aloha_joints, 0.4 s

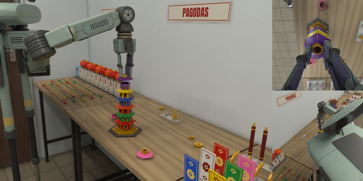R joints 77 109 -70 94 -69 107 -95, 660 -212 281, 0 0 -100, 87 49 0, 26. Torso joints 618. Base. Camera 629 -1314 507, 7 96 -27, 100 -7 1
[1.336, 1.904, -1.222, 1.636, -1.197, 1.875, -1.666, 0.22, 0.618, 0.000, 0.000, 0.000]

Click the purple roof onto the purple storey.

[1.340, 1.875, -1.246, 1.669, -1.222, 1.848, -1.664, 0.00, 0.618, 0.000, 0.000, 0.000]
